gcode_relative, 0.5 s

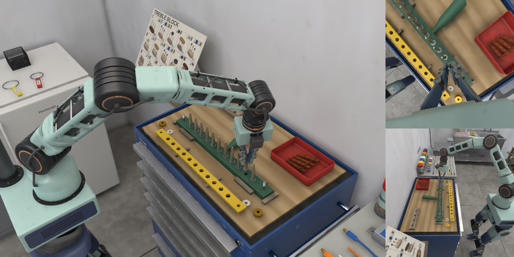R 532 -255 105, 11 24 -97, 90 -43 0, 11. Base. Camera -55 -866 905, 43 65 -63, 81 -58 -6

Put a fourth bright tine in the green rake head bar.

G91 G1 X0.2 Y-0.2 Z-6.2 A0.0 B0.0 C0.0 S0.0
